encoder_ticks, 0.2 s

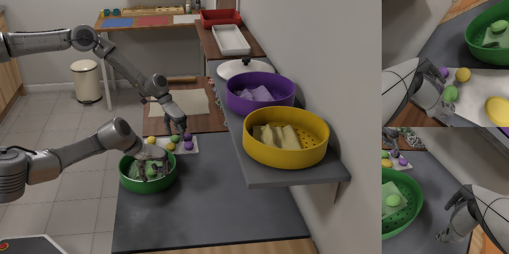R joints 73 54 -87 103 46 -51 68, 724 -160 133, 0 0 -100, 97 26 0, 37, tips 13 14 134, 16 87 135, 7 47 80, -11 43 71. L joints 87 37 -141 58 30 23 86, 803 207 42, 0 0 -100, -70 72 1, 35, tips 13 -15 134, 16 -87 136, 6 -47 80, -11 -43 71. Torso joints 740. Base. Camera 778 -1116 919, 6 84 -54, 100 -9 -3
2881,2666,1062,3219,2571,1470,2824,37,13,14,134,16,87,135,7,47,80,-11,43,71,3043,2468,448,2704,2387,2311,3032,35,13,-15,134,16,-87,136,6,-47,80,-11,-43,71,740,0,0,2048

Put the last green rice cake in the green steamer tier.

2880,2665,1062,3218,2570,1471,2824,37,13,14,134,16,88,135,7,47,80,-11,43,70,3026,2461,456,2688,2388,2311,3025,35,13,-15,134,16,-86,135,6,-47,80,-11,-43,71,740,0,0,2048
